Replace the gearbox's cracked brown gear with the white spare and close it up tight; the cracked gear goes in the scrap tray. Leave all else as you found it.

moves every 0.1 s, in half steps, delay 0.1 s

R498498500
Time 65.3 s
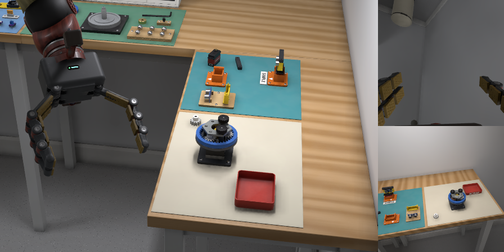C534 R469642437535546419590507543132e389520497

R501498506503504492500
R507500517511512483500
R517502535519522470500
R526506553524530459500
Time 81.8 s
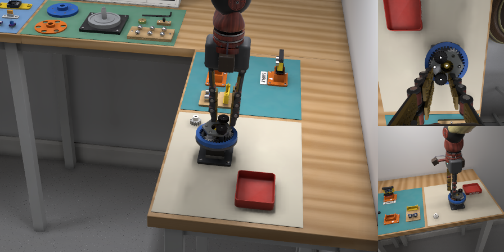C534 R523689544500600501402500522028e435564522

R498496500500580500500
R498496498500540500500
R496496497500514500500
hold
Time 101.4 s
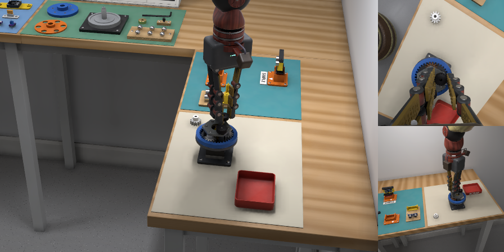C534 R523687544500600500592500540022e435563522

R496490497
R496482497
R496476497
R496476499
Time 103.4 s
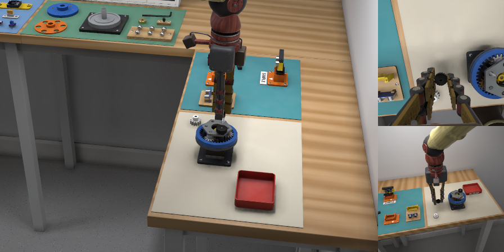C534 R523700564500600500473500404022e437574533

R496534499500514500500
R498528500
R496518497
R496510497
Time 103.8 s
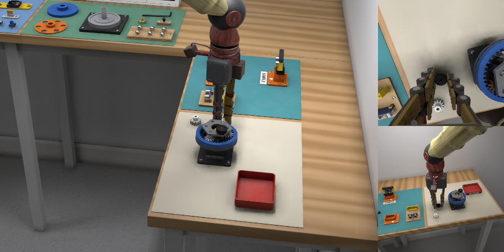C534 R523707564499600500463500407022e439579534

R498502498
Re500528502
hold
hold
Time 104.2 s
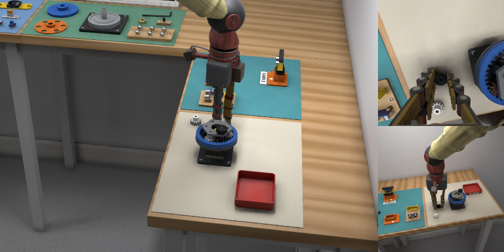C534 R523708564500600500464500407022e439581534

hold
R496498497500502500511
hold
hold
hold
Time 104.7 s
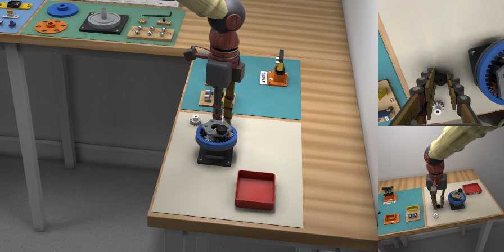C534 R523708564500600500463500407022e439581534

hold
hold
R498486500
R498472500
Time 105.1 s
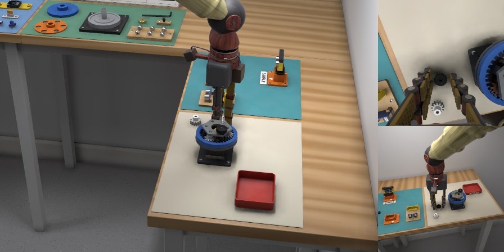C534 R523709563499600500463500407033e439581533

R498456498500506498500
R496446497500520500500
R496438497500542500500
R496432497500566500500
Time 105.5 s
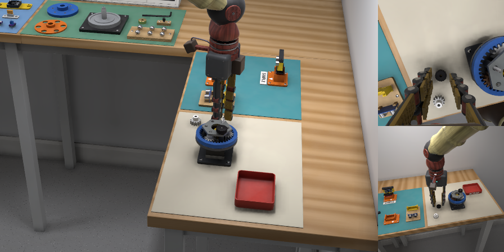C534 R523702564500600500458500409033e437576533

R499426494500590500500
R498424488502608502500
R497436469502618502500
R496458447500622502500
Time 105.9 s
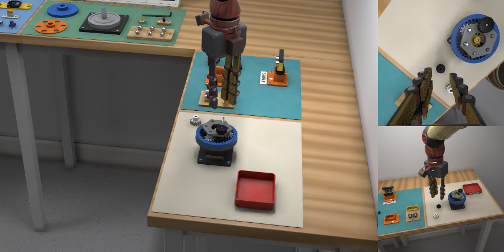C534 R523689563500600500415500448033e435568531

R495480428500622502500
R494492418500624502500
R494496418500618500500
R493496424500608500500
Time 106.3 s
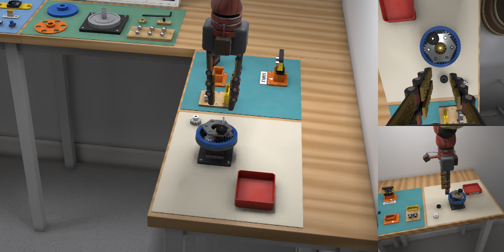C534 R522683550500600501405500530033e433562525

R494496436500592500500
R496496449500576502500
R496502461498558502500
R498506473498538500500
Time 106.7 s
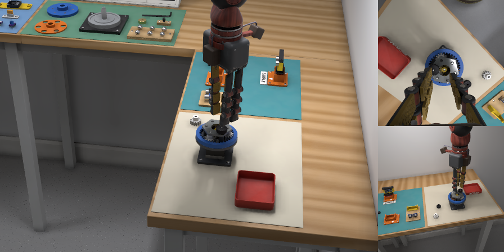C534 R522683537500600501444499583033e433559518

R496512483500522500500
R497514491
R496516497
R496514499
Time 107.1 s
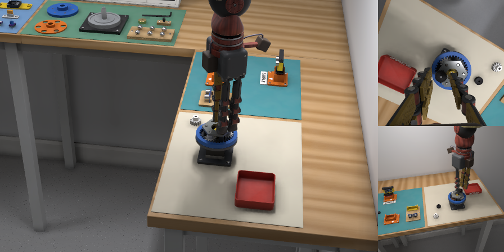C534 R522686533500600501461499592033e433560516

R496510499498500500482
hold
R498498498
hold
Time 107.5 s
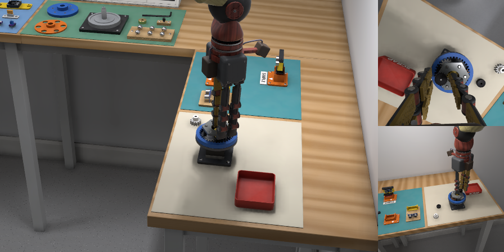C534 R522689533500600500461500592033e434562517

hold
hold
hold
hold
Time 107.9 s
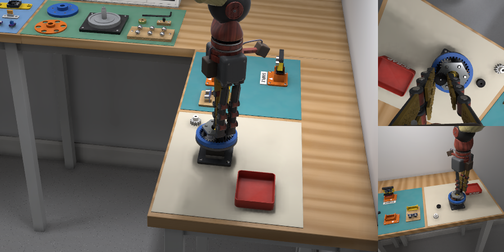C534 R522689533500600500461500592022e434562517

hold
R498496498500450498504
R498496498500400498500
R498496498500372498500
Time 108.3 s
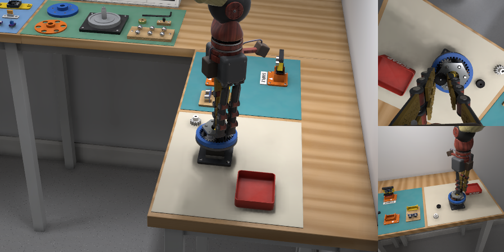C534 R522689533500600500452500588022e434562517

R498496498500370498500
R498496498500370498500
R498496498500372498500
R498496498500372498500
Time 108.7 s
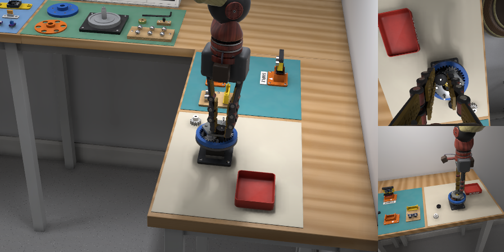C534 R522689533500600500401500517022e434562517

R498496498500372498500
R498496498500372498500
R498496498500372498500
R498496498500370498500
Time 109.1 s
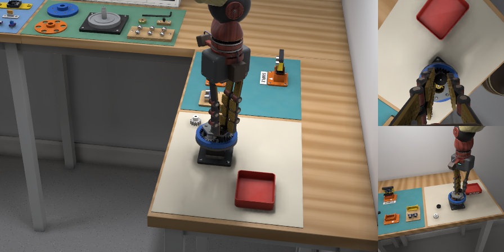C534 R522689533500600500425500434022e434562517

R498496498502370498500
R498496500502372500500
R498496500500372500500
R496496499500372498500
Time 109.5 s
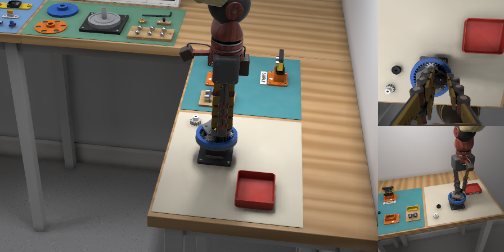C534 R522689533500600500505500400022e434562516

R496496499500372498500
R496496497500372498500
R496496497500370500500
R496496497500370498500
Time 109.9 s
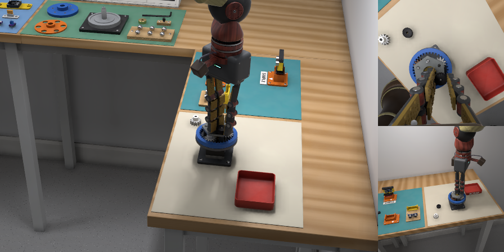C534 R522689533500600500581500442022e434561517

R496496497500372498500
R496496497500372498500
R496496497500380498510
R496496497500420498506
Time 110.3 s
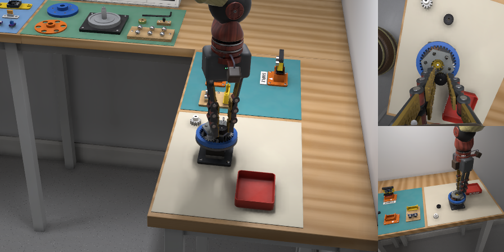C534 R522689533499600501596500527022e434561516

hold
hold
hold
hold
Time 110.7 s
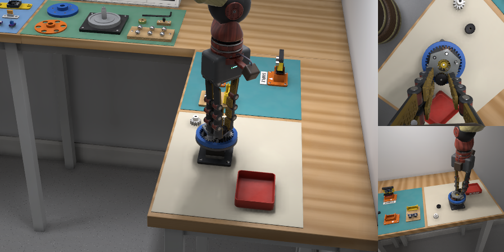C534 R522689533500600501581500559028e434561516

R498496500500508500500
R498496500500548500500
R498496498500594500500
R498496498500622500500
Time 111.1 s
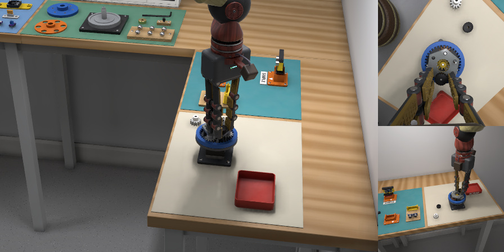C534 R522689533500600501587500549028e434561517

R496496497500628502500
R496496497500628502500
R498496498500626500500
R498496498500626500500
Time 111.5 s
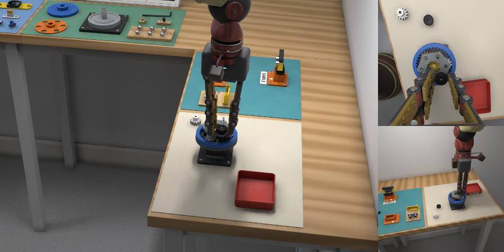C534 R522689533499600500594501465028e434561517

R496496499500628500500
R496496499500628502500
R498496500500626500500
R498496498500626500500
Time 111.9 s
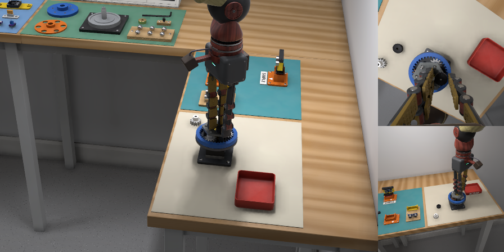C534 R522689533500600500532500405028e434561517

R496496497500628500500
R496496497502628500500
R496496497502626500500
R498496498500626500500
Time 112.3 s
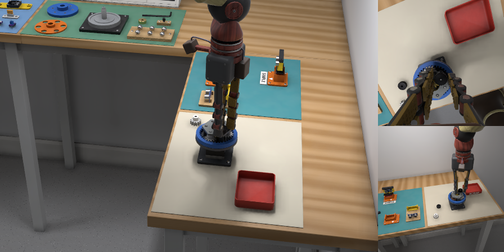C534 R522689533500600500446500416028e434561517

R498496498500628502500
R496496499500628502500
R496496499500626500500
R496496499500626500500
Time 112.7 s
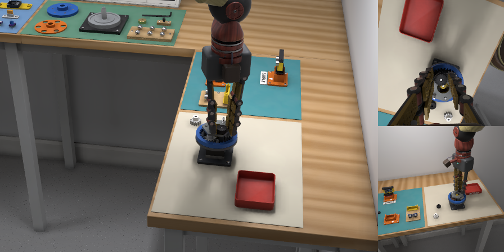C534 R522689533499600500401499488028e435561517

R496496497500628500500
R498496498500628500500
R498496498500620500487
R498496498500582500500
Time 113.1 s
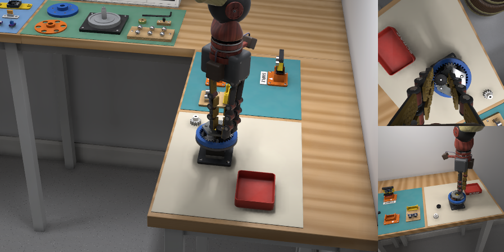C534 R522689533500600500428500570028e435561517

R496496497500542500500
R496496499500514500500
hold
R498496498
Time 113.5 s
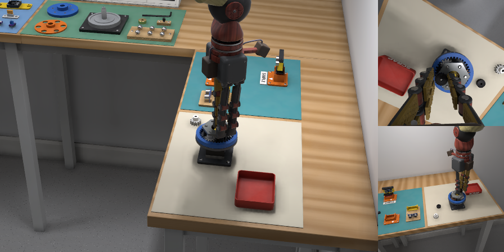C534 R522689533500600500461500592023e435561517

hold
hold
hold
R498496498500500498504
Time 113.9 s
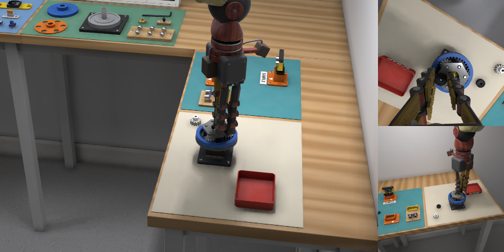C534 R522689533499600500461500592022e435561517

hold
Re502528502
R498496498500500500500
hold
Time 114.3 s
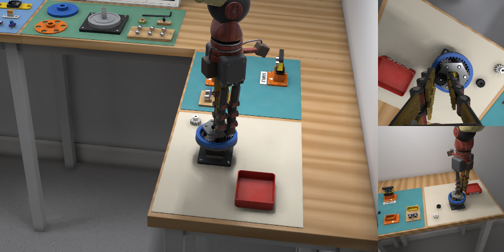C534 R522689533500600500461500592021e434561517

hold
R498496498500450500500
R498496498500400498500
R498496498500374498500
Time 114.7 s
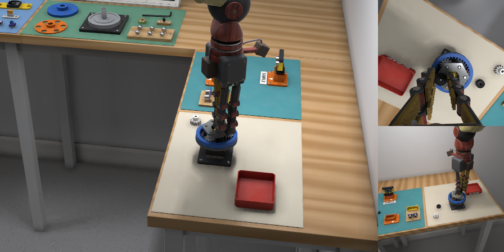C534 R522689533500600500451500587021e434562517

R498496498500372498500
R498496498500372498500
R498496498500370498500
R498496498500370498500
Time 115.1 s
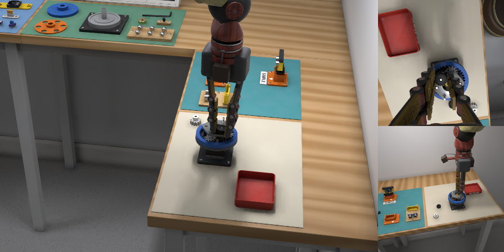C534 R522689533499600500402499518021e434562516

R498496498500372498500
R498496500500372498500
R498496500500372498500
R496496499502372498500
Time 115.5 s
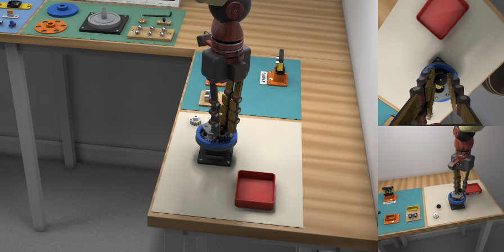C534 R522689533499600500425500434021e434562517

R496496499502372498500
R496496497500370498500
R496496497500370500500
R496496497500372500500
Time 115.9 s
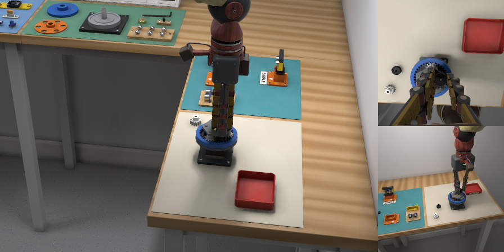C534 R522689533500600500505500400021e434561517

R496496497500372500500
R496496497500372500500
R496496497500372498500
R496496497500372498500
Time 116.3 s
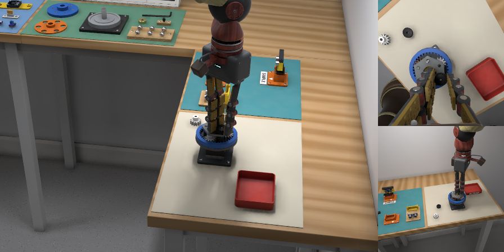C534 R522689533500600500581500442021e434561517

R496496497500370498500
R496496497498370498500
R496496497500380498510
R496496497500422498506
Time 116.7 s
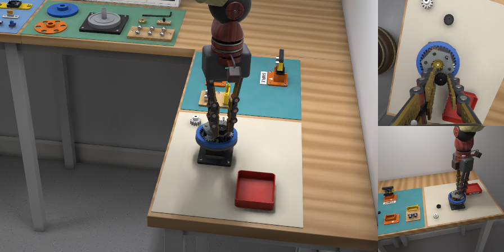C534 R522689533500600501596500528021e434561516

R496496497500468500500
hold
hold
R498496498500500498500
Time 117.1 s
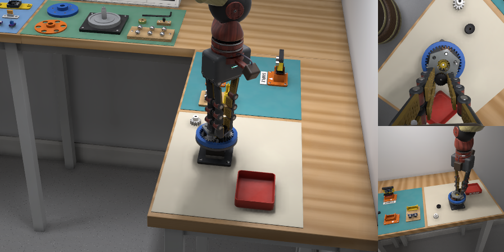C534 R522689533499600500581500559025e434561516

R498496498500508498500
R498496498500550500500
R498496500500596500500
R498496500500622500500
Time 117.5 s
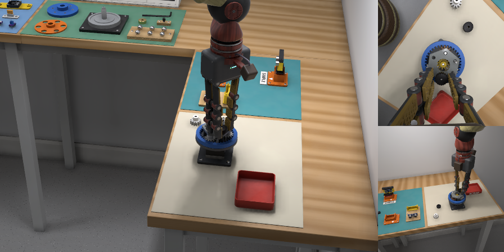C534 R522689533500600500588500548028e434561516

R498496500500626500500
R498496498500626502500
R496496497500626502500
R496496497500628500500
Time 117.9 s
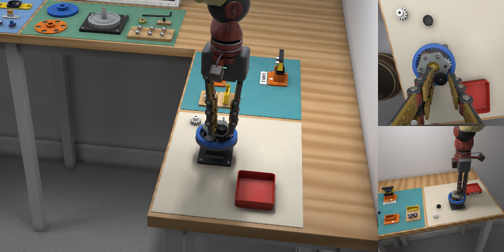C534 R522689533500600500594500465028e434561517

R498494498500628500500
R498494498500628500500
R498496498502626500500
R498496500500626500500
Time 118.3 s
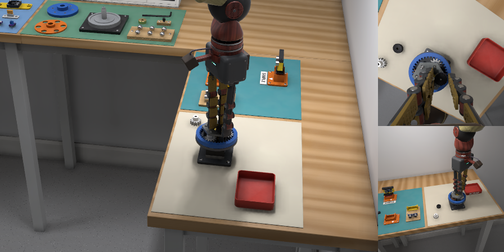C534 R522689533500600500532500405028e434561517

R496496497500626500500
R496496499500628500500
R496496497502628500500
R498496498502628500500
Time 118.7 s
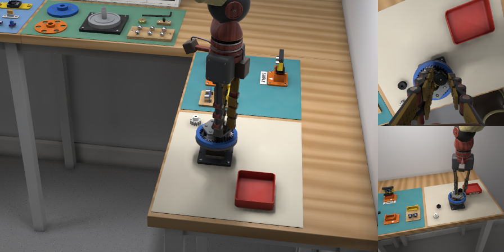C534 R522689533500600500447500415028e434561517

R498496498500626502500
R496496499500626502500
R496496499500626500500
R496496497500628500500
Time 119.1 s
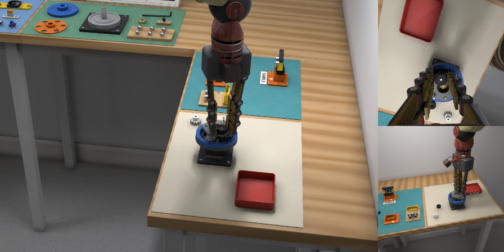C534 R522689533499600500401499488028e435561517

R498496498500628500500
R498496498500628500500
R498496500500620500487
R496496499500582500500
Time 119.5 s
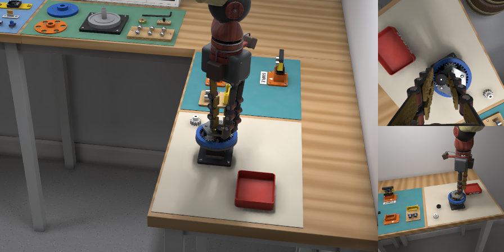C534 R522689533500600500428500570028e435561517

R496496499500542500500
R496496497500514500500
hold
hold
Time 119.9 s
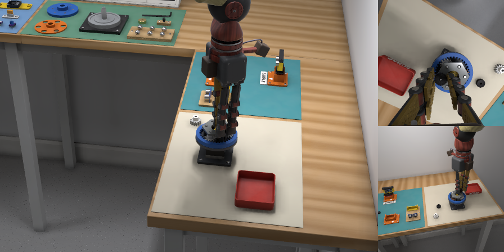C534 R522689533500600500461500592023e434561517

hold
hold
R498496498500450500500
R498496498500400498504
